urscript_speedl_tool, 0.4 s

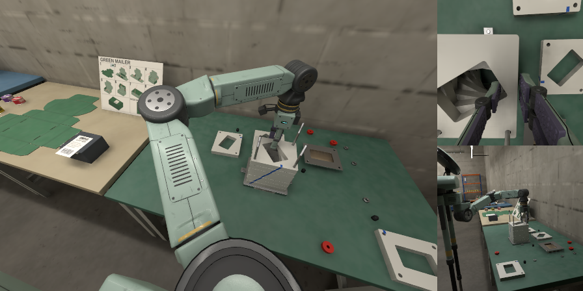R 214 419 435, -1 100 0, 28 0 96, 28. Base. Camera 571, 0 71 70, 100 0 0

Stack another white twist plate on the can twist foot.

speedl(in_tool([0.002, 0.000, -0.013, 0.00, -0.01, 0.00]), a=5)
rq_move(196)
set_base([0.000, 0.000, 0.000])
